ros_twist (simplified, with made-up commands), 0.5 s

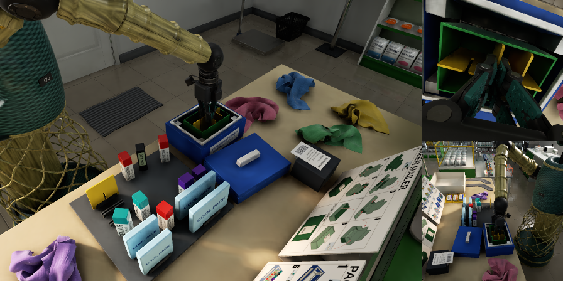R 770 91 114, 1 1 -100, 45 89 1, 2. Base. Camera 968 -676 756, -16 70 -69, 96 28 6

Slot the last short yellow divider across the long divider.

twist: {linear: {x: 0.001, y: -0.001, z: 0.012}, angular: {x: -0.01, y: 0.00, z: 0.00}}
gripper: {position: 0.013}
cmd_vel: {linear: {x: 0.000, y: 0.000}, angular: {z: 0.000}}
